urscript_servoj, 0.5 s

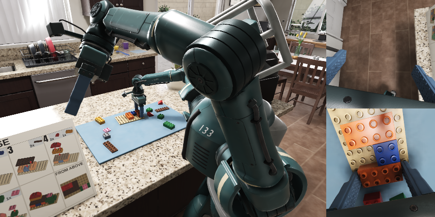R joints 77 101 -90 84 -86 77 -39, 288 -642 36, 1 0 -100, 37 -93 0, 67. L joints 156 5 -119 79 -61 104 -118, 433 96 450, 39 49 -78, 28 -87 -41, 110. Torso joints 437. Base. Camera 301 500 646, -13 -88 -46, -99 14 1
servoj([1.3446, 1.7612, -1.5702, 1.4681, -1.4982, 1.3490, -0.6838]) # right
rq_move(101) # right
servoj([2.7249, 0.0933, -2.0718, 1.3808, -1.0658, 1.8228, -2.0513]) # left
rq_move(0) # left
set_torso([0.437])
set_base([0.000, 0.000, 0.0000])

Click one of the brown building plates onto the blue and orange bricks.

servoj([1.3508, 1.7702, -1.5509, 1.4789, -1.5035, 1.3701, -0.6799]) # right
rq_move(87) # right
servoj([2.7259, 0.0943, -2.0718, 1.3821, -1.0657, 1.8229, -2.0511]) # left
set_base([0.000, 0.000, -0.0001])
